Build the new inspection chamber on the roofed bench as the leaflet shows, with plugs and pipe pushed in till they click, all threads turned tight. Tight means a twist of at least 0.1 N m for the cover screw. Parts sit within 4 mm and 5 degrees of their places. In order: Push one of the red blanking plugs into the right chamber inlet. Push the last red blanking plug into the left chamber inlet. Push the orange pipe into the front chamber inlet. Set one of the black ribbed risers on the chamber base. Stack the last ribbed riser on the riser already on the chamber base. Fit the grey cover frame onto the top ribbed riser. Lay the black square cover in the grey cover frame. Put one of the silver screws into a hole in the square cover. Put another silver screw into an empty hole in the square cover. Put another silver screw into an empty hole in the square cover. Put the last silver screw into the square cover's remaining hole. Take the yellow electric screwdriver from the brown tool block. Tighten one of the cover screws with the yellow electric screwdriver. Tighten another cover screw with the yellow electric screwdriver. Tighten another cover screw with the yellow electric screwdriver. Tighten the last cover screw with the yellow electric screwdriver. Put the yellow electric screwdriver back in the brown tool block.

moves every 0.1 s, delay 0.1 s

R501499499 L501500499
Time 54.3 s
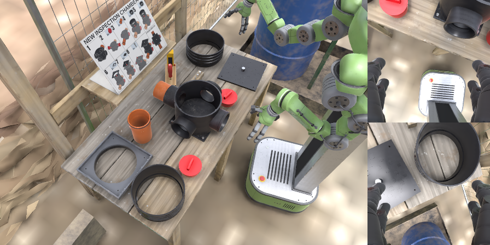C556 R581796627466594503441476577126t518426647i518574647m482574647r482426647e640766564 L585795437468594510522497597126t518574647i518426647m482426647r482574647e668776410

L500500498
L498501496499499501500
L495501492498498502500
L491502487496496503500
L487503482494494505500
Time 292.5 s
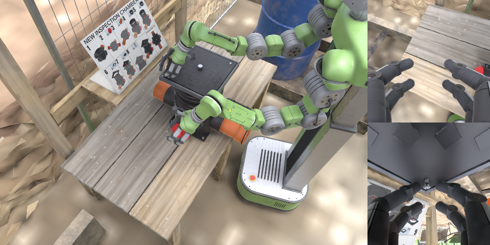C556 R479757488446583484529500404021t518481647i518518647m482518647r482482647e584734506 L490756403443582502518510598045t519530647i518469646m482469647r482531647e589748412

hold
Rt500506500i500494500m500495500r500505500
hold
Rt500506500i500494500m500495500r500505500
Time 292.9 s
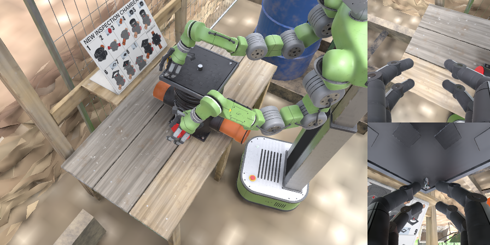C556 R479757488446583484529500404019t518483647i518517647m482518647r482483647e584734506 L490756403443582502518510598045t519530647i518469646m482469647r482531647e589748412

Rt500502500i500498500
Rt500502499i500498499m500498499r500502499
Rt500503499i500497499m500498499r500502499
hold
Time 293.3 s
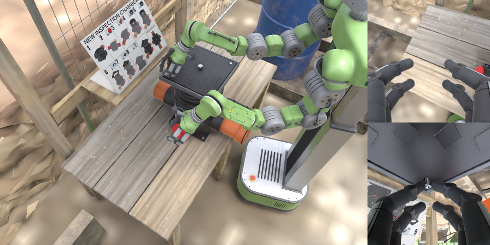C556 R479757488446583484529500404009t518488647i518513647m482513647r482487647e584734506 L490756403443582502518510598045t519530647i518469646m482469647r482531647e589748412

hold
hold
hold
hold
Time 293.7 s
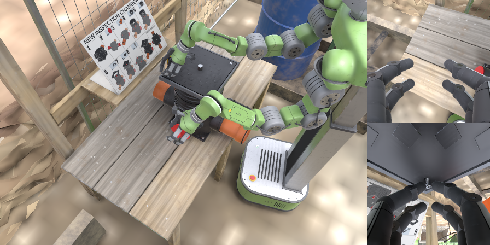C556 R479757488446583484529500404008t518489647i518512647m482512646r482489646e584734506 L490756403443582502518510598045t519530647i518469646m482469647r482531647e589748412

hold
hold
R502496501
R502495502
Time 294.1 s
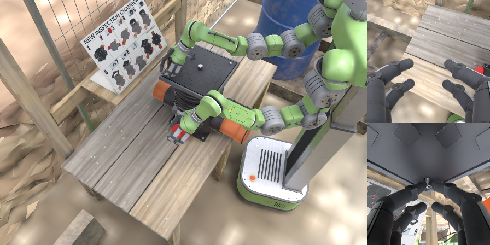C556 R479757488446583484529500404008t518489647i518512647m482512646r482489646e584734506 L490756403443582502518510598045t519530647i518469646m482469647r482531647e589748412

R503496502
hold
hold
hold
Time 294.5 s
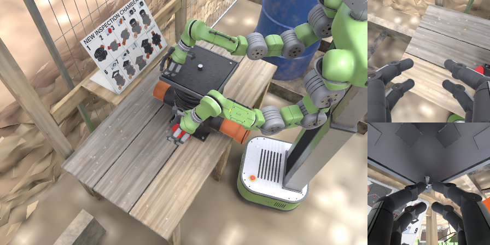C556 R480756488446583484529500404008t518489647i518512647m482512646r482489646e585734507 L490756403443582502518510598045t519530647i518469646m482469647r482531647e589748412

R501499502499500500500
R501499502498500500500
R502499502497500500500
R502499502497500500500
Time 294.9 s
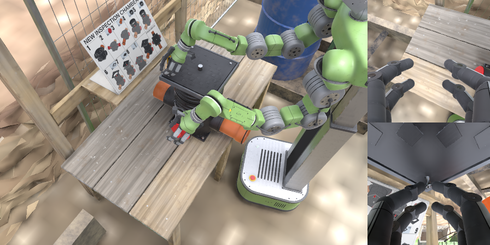C556 R479756489446583483529499404008t518489647i518512647m482512646r482489646e584734507 L490756403443582502518510598045t519530647i518469646m482469647r482531647e589748412

R502499502497500500500
R501499502497500500500
R501499501496500500500
R502499501496500500500
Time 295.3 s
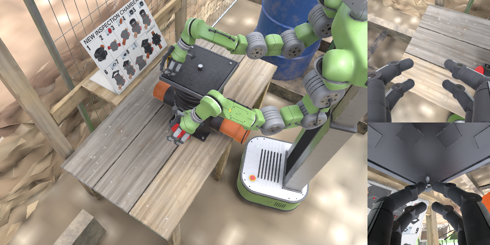C556 R479756489446582479529495404008t518489647i518512647m482512646r482489646e585734508 L491756403443582502518510598045t519530647i518469646m482469647r482531647e589748412

R502500502497500500500
R502499502497500500500
R501499502497500500500
R501499502498500500500t500501499i500498499
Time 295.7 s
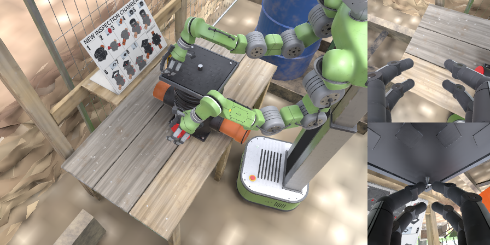C556 R479756489447581475529490405008t518489647i518512647m482512646r482489646e585735510 L490756403443582502518510598045t519530647i518469646m482469647r482531647e589748412

Rt500501500i500499500
R502499501499500500500t500499500i500501500m500501500r500499500
Rt500499500i500502500m500502500r500498500
Rt500498500i500502500m500503500r500497500
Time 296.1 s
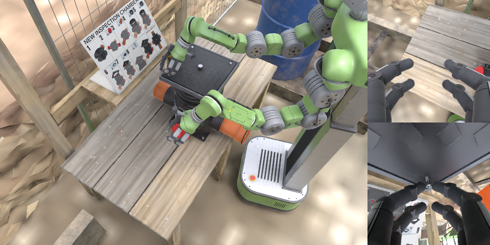C556 R479756490447580473529488405008t518488647i518513647m482512646r482489646e585734510 L490756403443582502518510598045t519530647i518469646m482469647r482531647e589748412

Rt500497500i500503500m500503500r500497500
Rt500496500i500503500m500503500r500497500
hold
Rt500498500i500502500m500502501r500497501
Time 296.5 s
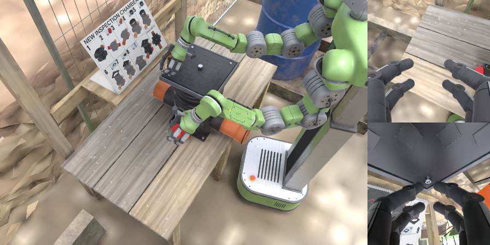C556 R479756490447580473529488405015t518485647i518515647m482515646r482485646e585735510 L491756403443582502518510598045t519530647i518469646m482469647r482531647e589748412

R503494501t500498500i500502500m500503501r500497501
R504489502
R507487503
R510488505
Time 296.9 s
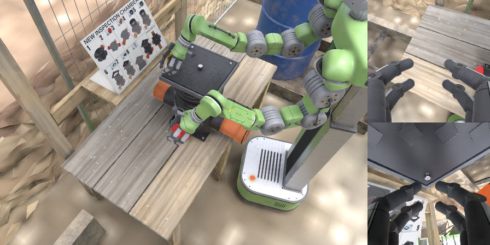C556 R480753490447580473529488405020t518482647i518518647m482518647r482482647e585734510 L490756403443582502518510598045t519530647i518469646m482469647r482531647e589748412

R511489506e501503502 Le499499500
R510492505
R506496503
hold
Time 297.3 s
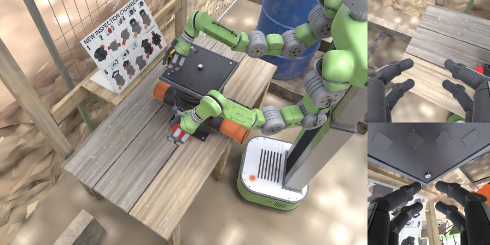C556 R484750492447580473529488405020t518482647i518518647m482518647r482482647e586735511 L491756403443582502518510598045t519530647i518469646m482469647r482531647e589748412

hold
hold
R508496501498502499500t500495500i500505500m500505500r500495500
R515492502495505499500t500489500i500511500m500510500r500489500
R522487502491509498500t500485500i500515500m500515500r500485500
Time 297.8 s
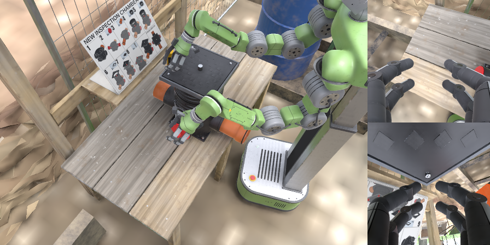C556 R484749492447580473528487405022t518481647i518519647m482519647r482481647e586735511 L490756403443582502518510598045t519530647i518469646m482469647r482531647e589748412

R527484502489511498500t500483500i500518500m500518500r500482500
R531482502487512497500
R533482503486513497500
R532483505486513496500
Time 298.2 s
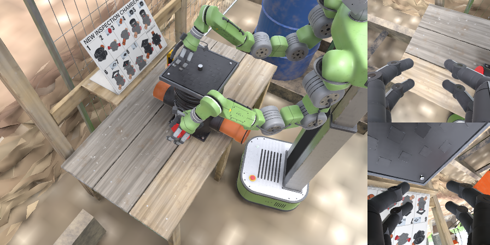C556 R494743492444577470513472405059t518462647i518537647m482537647r482463647e593738513 L491756403443582502518510598045t519530647i518469646m482469647r482531647e589748412

R530484507486513496500r500498500
R527486510485513496500
R525487513485513496500
R522490518485513496500
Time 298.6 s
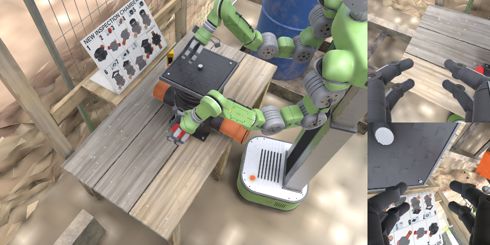C556 R506737495441573465494453412064t518460647i518540647m482540647r482460647e602741515 L491756403443582502518510598045t519530647i518469646m482469647r482531647e589748412

R520491521485513497500
R517494525486513497500
R514495528486513497500
R511497531485513496500
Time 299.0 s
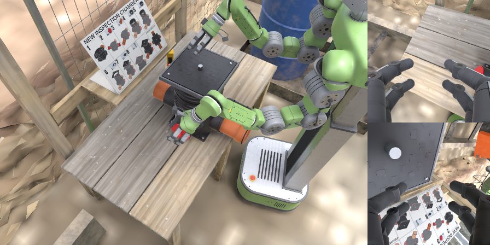C556 R514733503438568462476437427064t518460647i518540647m482540647r482460647e610743520 L491756403443582502518510598045t519530647i518469646m482469647r482531647e589748412

R509498534485513496500
R508500535486513497500
R507500536486513497500
R507500536485513497500
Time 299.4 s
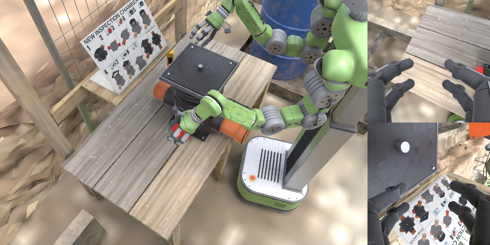C556 R518732516433563460460425448064t518460647i518540647m482540647r482460647e615744526 L491756403443582502518510598045t519530647i518469646m482469647r482531647e589748412

R507499536485513497500
R507500536485513497500
R507500536485512498500
R507500536485512498500e506505513 Le499499500
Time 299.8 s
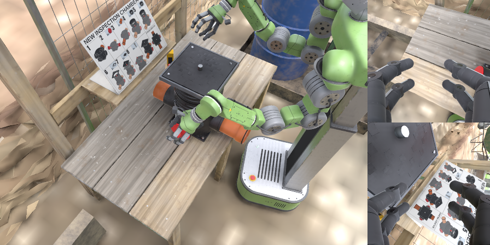C556 R520732531429557460449418474064t518460647i518540647m482540647r482460647e619745531 L491756403443582502518510598045t519530647i518469646m482469647r482531647e589748412

R507500535485513498500
R507500535485513497500
R507500534485512498500
R507501534485512498500
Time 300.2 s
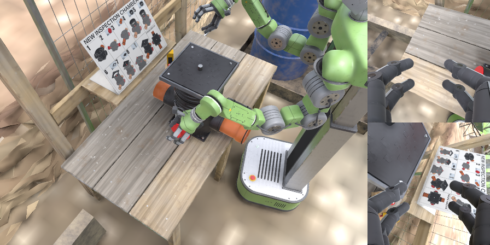C556 R522732546423551461444417502064t518460647i518540647m482540647r482460647e622746536 L491756403443582502518510598045t519530647i518469646m482469647r482531647e589748412

R506502533485512498500
R503504531485512498500
R500508528485512498500
R497513524485512498500
